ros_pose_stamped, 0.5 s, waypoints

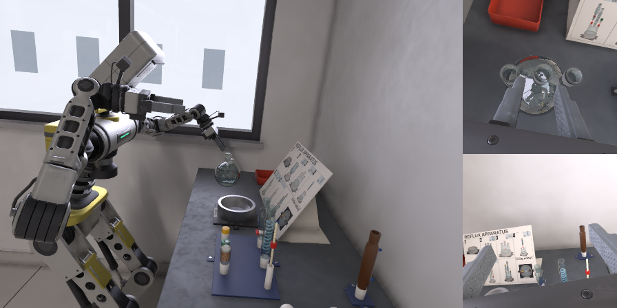R 354 -260 466, 97 24 -7, 24 -97 2, 110. L 433 397 188, 63 4 -78, 6 -100 0, 35. Base. Camera 511 -999 579, -2 96 -29, 99 5 9
right_pose: {position: {x: 0.3536, y: -0.2599, z: 0.4662}, orientation: {x: -0.726, y: -0.094, z: -0.677, w: 0.078}}
right_gripper: {position: 0.1100}
left_pose: {position: {x: 0.4325, y: 0.3973, z: 0.1876}, orientation: {x: -0.943, y: -0.029, z: -0.332, w: 0.011}}
left_gripper: {position: 0.0346}
base: {forward: 0.0000, left: 0.0000, turn_left: 0.000}

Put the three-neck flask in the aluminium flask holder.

right_pose: {position: {x: 0.3537, y: -0.2599, z: 0.4662}, orientation: {x: -0.726, y: -0.094, z: -0.677, w: 0.078}}
left_pose: {position: {x: 0.4683, y: 0.3948, z: 0.1472}, orientation: {x: -0.943, y: -0.028, z: -0.332, w: 0.010}}
left_gripper: {position: 0.0335}
